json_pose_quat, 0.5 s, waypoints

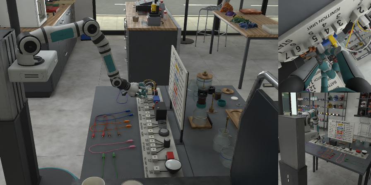R 736 253 77, 81 20 -55, 54 11 83, 38, tips 0 28 100, 10 -1 143, 16 21 108, -16 21 108, -10 -1 143. Base. Camera 561 -1636 1022, 6 90 -44, 100 -6 2
{"arm": {"position": [0.736, 0.253, 0.077], "rotation": [0.288, 0.550, 0.688, 0.376], "gripper": 0.038, "thumb": [0.000, 0.028, 0.100], "index": [0.010, -0.001, 0.143], "middle": [0.016, 0.021, 0.108], "ring": [-0.016, 0.021, 0.108], "little": [-0.010, -0.001, 0.143]}, "base": [0.000, 0.000, 0.000]}

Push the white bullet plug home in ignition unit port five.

{"arm": {"position": [0.733, 0.253, 0.063], "rotation": [0.309, 0.588, 0.656, 0.359], "index": [-0.003, -0.001, 0.135], "middle": [0.016, 0.022, 0.109], "ring": [-0.016, 0.022, 0.109], "little": [0.003, -0.001, 0.135]}}
